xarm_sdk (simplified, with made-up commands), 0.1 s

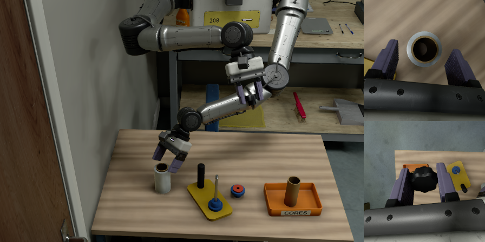R 654 -23 1334, 53 20 -82, 10 -98 -17, 38. L 498 -263 976, 39 -49 -78, -79 -62 0, 75. Base. Camera 1683 -249 2004, -81 3 -58, 4 100 -1
right.set_servo_cartesian([653.9, -22.7, 1334.4, -168.6, -32.7, -0.2])
right.set_gripper_position(339)
left.set_servo_cartesian([498.0, -263.0, 975.6, -179.9, -38.6, -51.9])
left.set_gripper_position(677)
base.move(0.0, 0.0, 0.0)

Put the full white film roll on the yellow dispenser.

right.set_servo_cartesian([653.9, -22.6, 1334.6, -168.5, -32.8, -0.2])
right.set_gripper_position(284)
left.set_servo_cartesian([506.4, -274.7, 957.5, -179.6, -39.1, -52.1])
left.set_gripper_position(641)
base.move(-0.1, 0.0, 0.0)
